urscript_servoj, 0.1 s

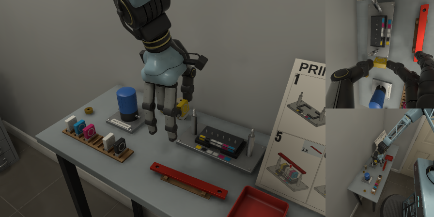R joints 80 72 45 123 53 -39 68, 517 -345 146, 28 -15 -95, -95 11 -29, 29, tips 0 -27 175, 30 95 176, 0 25 178, -30 95 176. Torso joints 806. Camera -22 -605 536, 71 42 -56, 47 -88 -6
servoj([1.3937, 1.2577, 0.7889, 2.1521, 0.9336, -0.6876, 1.1905])
rq_move(207)
set_thumb([0.000, -0.027, 0.175])
set_index([0.030, 0.095, 0.176])
set_middle([0.000, 0.025, 0.178])
set_ring([-0.030, 0.095, 0.176])
set_torso([0.806])

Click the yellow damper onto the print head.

servoj([1.3386, 1.2368, 0.7320, 2.0070, 1.1847, -0.5341, 0.9679])
rq_move(232)
set_thumb([0.000, -0.004, 0.166])
set_middle([0.000, -0.012, 0.160])
